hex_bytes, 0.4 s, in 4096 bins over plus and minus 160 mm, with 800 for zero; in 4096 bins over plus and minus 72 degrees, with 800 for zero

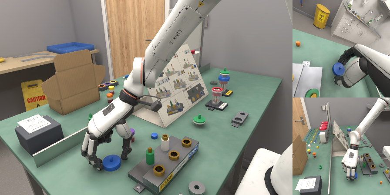R -124 430 473, 0 100 0, -93 0 -37, 59, tips 21 26 177, 34 106 178, 9 106 178, -14 57 94, -30 56 84. Base. Camera 452, -1 42 91, 100 3 0

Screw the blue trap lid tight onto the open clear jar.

800800800800800800BD88179067C37E87977E98007A57DA8018087D38057FC7CA800800800
